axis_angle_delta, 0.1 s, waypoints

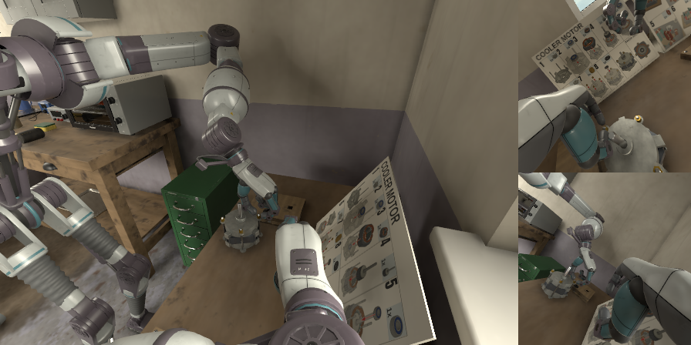R 771 -64 169, -9 56 -82, -14 81 57, 19, tips 24 31 133, 25 86 135, 8 54 93. L 642 145 77, -1 0 -100, -98 17 1, 4, tips 24 -41 134, 26 -76 136, 9 -54 93. Base. Camera 811 -359 535, -27 82 -51, 96 28 -4

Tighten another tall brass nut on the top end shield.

right position: -0.1 0.0 -0.1; rotation: -0.73 0.26 -0.63 0.5; thumb: 0.0 -0.1 0.0; index: 0.0 0.0 0.0; middle: 0.0 0.1 0.0
left position: 0.0 0.0 0.0; rotation: -0.27 -0.19 0.94 0.6; gripper: 0.4; thumb: 0.0 0.0 0.0; index: 0.0 0.1 0.0; middle: 0.0 0.0 0.0
base: 0.1 0.0 0.0
